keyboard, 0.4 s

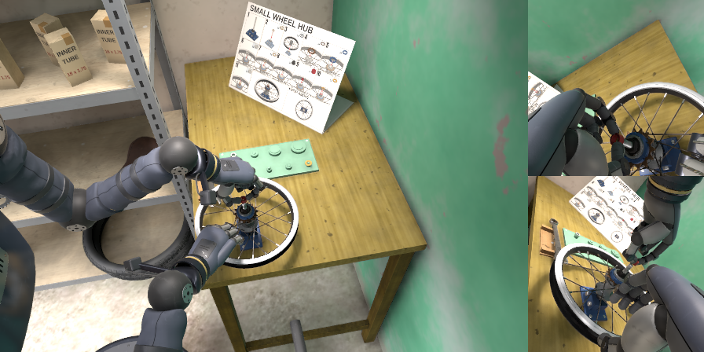R -149 782 434, 13 94 32, 36 -34 87, 40, tips 15 20 124, 21 75 125, 4 74 126, -12 75 122, -27 77 109. L -95 754 545, 1 100 0, -91 1 -42, 3, tips 18 -33 106, 20 -58 108, 7 -45 63, -10 -43 56, -22 -42 51. Base. Camera 897, -5 77 63, 100 6 0

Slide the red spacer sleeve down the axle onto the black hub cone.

L> f8 w1 k1 x3
